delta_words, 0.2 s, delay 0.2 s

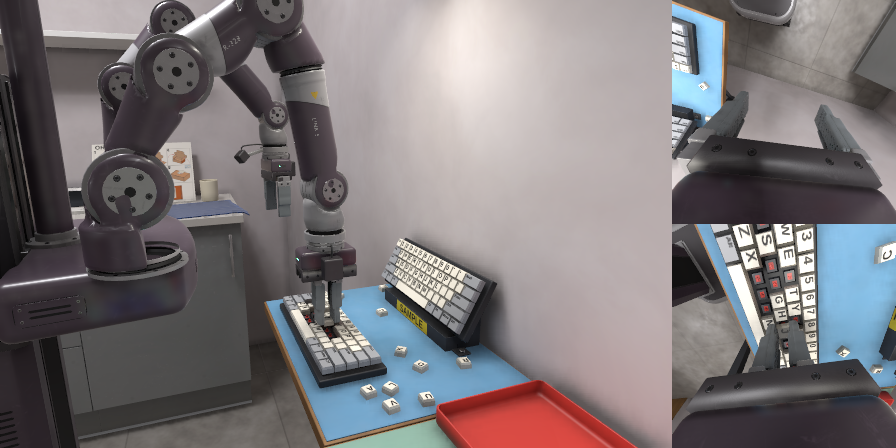R -21 319 685, 0 100 0, 95 0 32, 17. L -149 192 1032, 0 100 0, -44 0 90, 94. Base. Camera 369, 0 22 98, 100 2 0

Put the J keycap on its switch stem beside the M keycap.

R down 7 tipaway 0 close 4 L right 0 tipaway 0 B500500500
